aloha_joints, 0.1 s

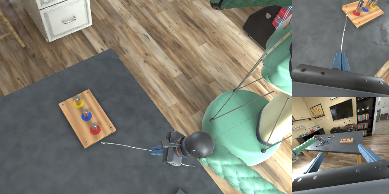R joints 44 20 -19 132 -101 71 -1, 603 8 322, 23 96 -17, 97 -23 0, 110. L joints -45 58 56 129 -117 70 21, 514 680 49, 64 8 -76, 16 -99 3, 1. Torso joints 517. Camera 504 1042 1032, 10 -50 -86, -94 -34 8
[-0.782, 1.008, 0.970, 2.243, -2.041, 1.214, 0.367, 0.01, 0.769, 0.355, -0.324, 2.307, -1.771, 1.248, -0.019, 1.00, 0.517]

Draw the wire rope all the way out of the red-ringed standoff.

[-0.795, 0.991, 0.955, 2.225, -2.062, 1.178, 0.349, 0.00, 0.768, 0.356, -0.323, 2.306, -1.770, 1.248, -0.020, 1.00, 0.518]
